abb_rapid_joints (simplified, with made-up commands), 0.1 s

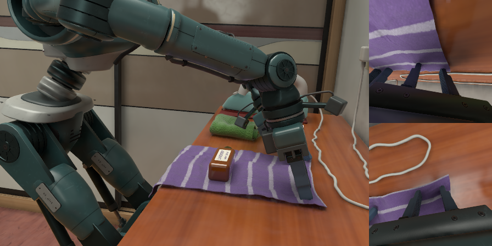R joints 86 47 -104 82 -104 56 -140, 591 -289 736, 35 1 -94, 2 -100 0, 42. L joints 71 0 -90 67 44 -54 48, 584 -125 737, 55 -32 -78, 51 86 1, 42. Torso joints 266. Base. Camera 546 -934 993, -26 94 -24, 96 27 4
T_ROB_R: MoveAbsJ [85.9,46.8,-104.4,82.0,-104.0,56.3,-139.6], v10, fine, tool0;
T_ROB_R: g_MoveTo 41.8;
T_ROB_L: MoveAbsJ [70.9,-0.1,-89.5,66.9,43.6,-54.1,48.2], v10, fine, tool0;
T_ROB_L: g_MoveTo 42.0;
Set_torso [266.3];
Set_base [0.0,0.0,0.0];

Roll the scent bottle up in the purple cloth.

T_ROB_R: MoveAbsJ [85.4,46.4,-104.4,81.2,-103.4,55.7,-140.4], v40, fine, tool0;
T_ROB_R: g_MoveTo 31.8;
T_ROB_L: MoveAbsJ [70.4,-0.1,-89.8,66.9,43.6,-54.0,48.3], v50, fine, tool0;
T_ROB_L: g_MoveTo 32.0;
Set_base [0.0,-0.2,0.0];
